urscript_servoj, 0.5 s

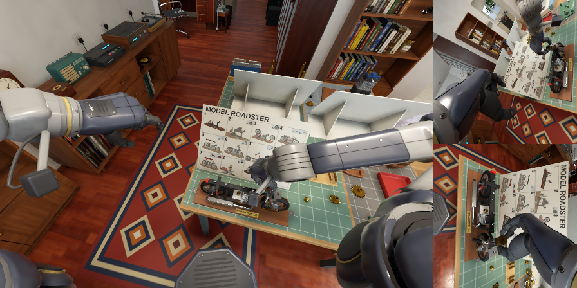R joints 51 100 -112 135 58 -70 54, 312 -185 191, -14 -42 -90, 81 47 -34, 24, tips 14 27 124, 24 65 125, 6 67 125, -10 42 56, -22 41 51. L joints 76 93 -58 129 106 -61 -12, 363 141 410, 36 -8 -93, -38 90 -23, 38, tips 15 -11 124, 15 -83 125, 6 -44 74, -10 -40 66, -22 -39 59. Torso joints 697. Base. Head -5 52. Camera 96 4 704, 61 -6 -79, -9 -100 1
servoj([0.8961, 1.7392, -1.9482, 2.3475, 1.0097, -1.2140, 0.9343]) # right
rq_move(190) # right
set_thumb([0.014, 0.027, 0.124]) # right
set_index([0.024, 0.065, 0.125]) # right
set_middle([0.006, 0.067, 0.125]) # right
set_ring([-0.010, 0.042, 0.056]) # right
set_little([-0.022, 0.041, 0.051]) # right
servoj([1.3258, 1.6212, -1.0090, 2.2492, 1.8469, -1.0615, -0.2106]) # left
rq_move(155) # left
set_thumb([0.015, -0.011, 0.124]) # left
set_index([0.015, -0.083, 0.125]) # left
set_middle([0.006, -0.044, 0.074]) # left
set_ring([-0.010, -0.040, 0.066]) # left
set_little([-0.022, -0.039, 0.059]) # left
set_torso([0.697])
set_base([0.000, 0.000, 0.0000])
set_head([-0.0929, 0.9138])

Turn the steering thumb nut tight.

servoj([1.0142, 1.6870, -1.8581, 2.0849, 1.6669, -1.0807, -0.3546]) # right
rq_move(185) # right
set_thumb([0.015, 0.026, 0.124]) # right
set_index([0.024, 0.068, 0.126]) # right
set_ring([-0.010, 0.041, 0.061]) # right
set_little([-0.022, 0.040, 0.057]) # right
servoj([1.3260, 1.6190, -1.0130, 2.2484, 1.8436, -1.0606, -0.2128]) # left
rq_move(154) # left
set_thumb([0.015, -0.010, 0.124]) # left
set_little([-0.021, -0.039, 0.059]) # left
set_torso([0.698])
